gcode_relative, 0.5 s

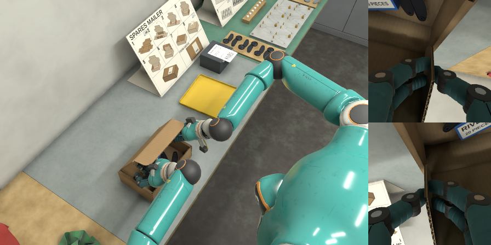R 541 -64 935, 76 0 -65, 10 99 11, 0, tips 0 -8 145, 12 5 146, -12 7 146. L 531 138 932, 75 12 -65, -25 96 -12, 0, tips 0 7 145, 12 -6 147, -12 -9 146. Base. Camera 96 469 1881, 37 -49 -79, -80 -60 -1

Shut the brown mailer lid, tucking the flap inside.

T1 G91 G1 X-15.2 Y-0.9 Z-31.9 A2.2 B-19.4 C-0.5 S0.0
T2 G91 G1 X-15.9 Y-0.6 Z-32.3 A1.7 B-19.4 C-0.4 S0.0
